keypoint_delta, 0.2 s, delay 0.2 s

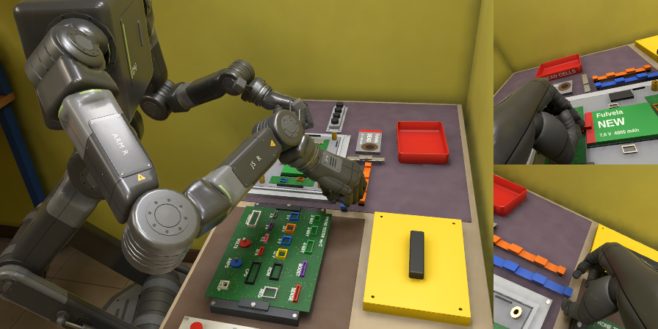R 137 608 829, 11 95 28, 96 -3 -28, 21, tips 14 22 124, 15 72 125, 6 43 74, -10 40 66, -21 39 60. L 73 602 1064, 23 87 -43, -96 27 3, 0, tips 21 -44 80, 17 -46 124, 6 -44 74, -10 -40 66, -22 -39 59. Base. Camera 636, -5 53 85, 100 10 0

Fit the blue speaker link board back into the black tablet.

R502500501t500500500i500500500m500500500r500500500l500500500 L501512498494502503495503503t500499499i499496501m500500500r500500500l500500500 B500500500
